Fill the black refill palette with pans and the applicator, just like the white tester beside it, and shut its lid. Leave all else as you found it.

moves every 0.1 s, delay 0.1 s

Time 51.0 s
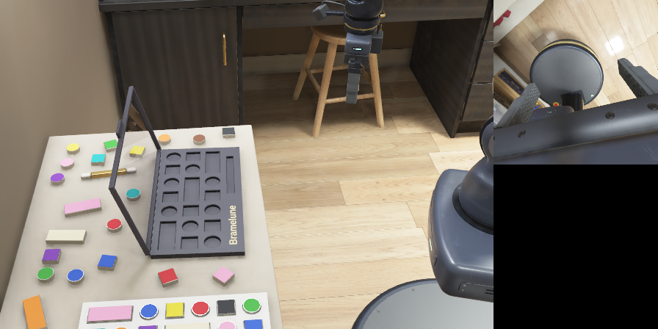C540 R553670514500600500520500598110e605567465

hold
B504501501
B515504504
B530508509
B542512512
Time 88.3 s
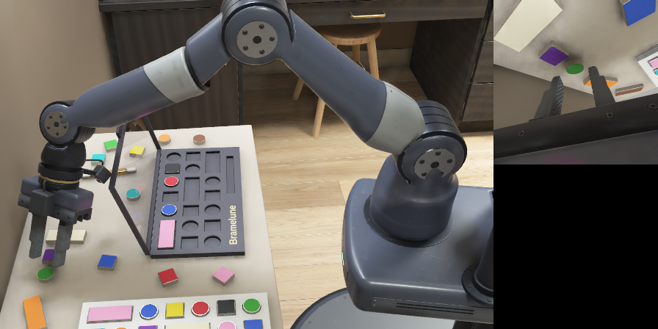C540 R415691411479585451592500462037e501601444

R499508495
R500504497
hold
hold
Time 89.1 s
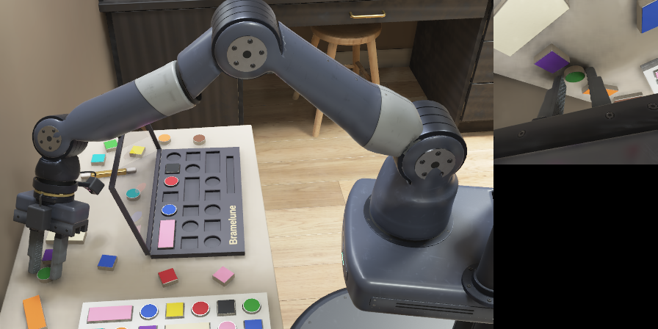C540 R414695409482585450594500467027e498605443

hold
R502493504500500500495
R504487506
R505484500501502500500
R507485489502505500500
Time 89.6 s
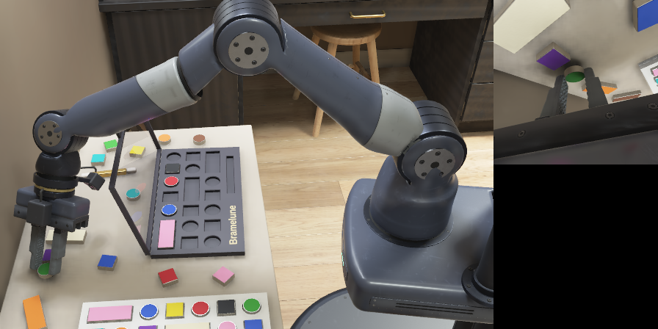C540 R414693410482585450594500467026e500603444

R515484476503509499500
R525482467504512498500
R533481466504514498500
R538482471503514498500
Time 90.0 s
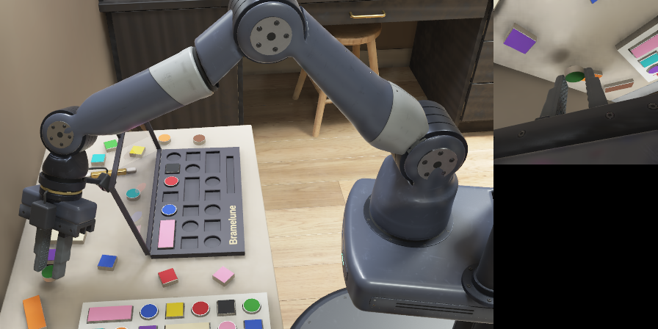C540 R421686401478587457589500455026e508594438

R543484480501514499500
R547485488500515500500
R549488501500516500500
R548492514499517500500
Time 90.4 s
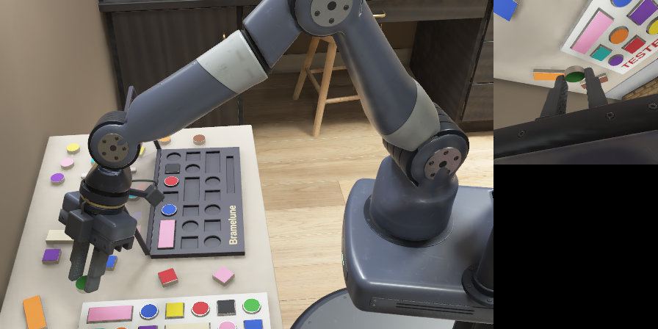C540 R439679391470589465577501436026e525581433

R543496528499517500500
R535500539499516501500
R527503547499515501500
R519505549499514501500
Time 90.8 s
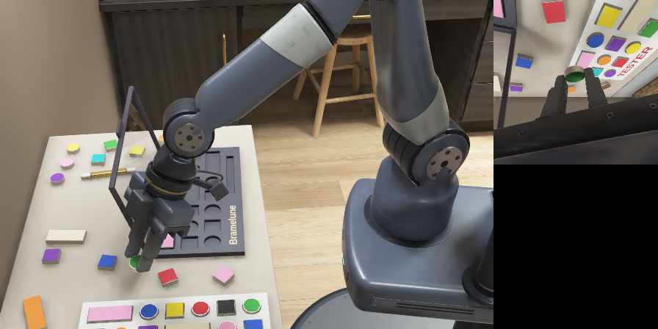C540 R458677402460588472558500419026e542571438

R513506552499513501500
R509507554500511502500
R505507554500510502500
R502506553500510501500
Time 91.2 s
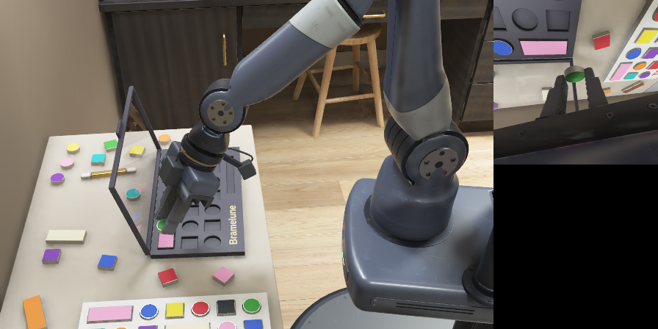C540 R464680425454586479541500409026e549569445

R500506554500510501500
R499506554500510501500
R498506554500509501500
R497507554501509501500
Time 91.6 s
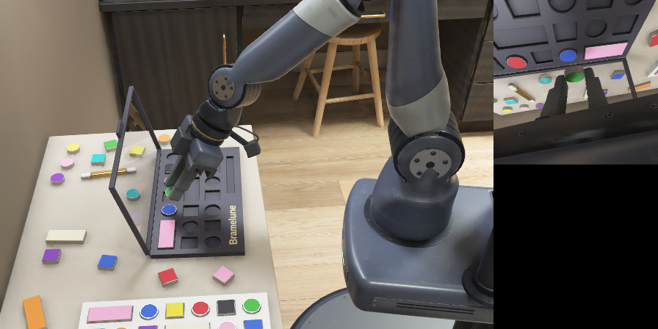C540 R464682448449585486527499404026e549569451

R496508555501509501500
R495508554500509500500
R495509548500508500500
R496509540501506500500
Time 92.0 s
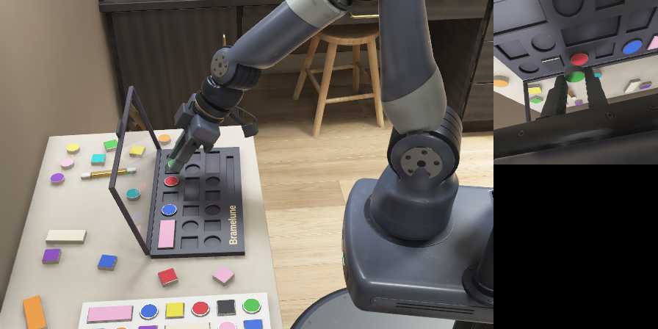C540 R462686472447585492513500401026e544571459

R497507530501505500500
R498505520500504500500
R500503510
hold
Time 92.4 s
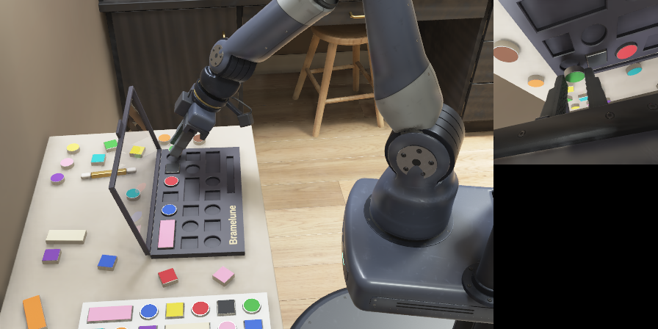C540 R460689486447585497506500400026e539573465

hold
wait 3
R500500499
hold
R500500500
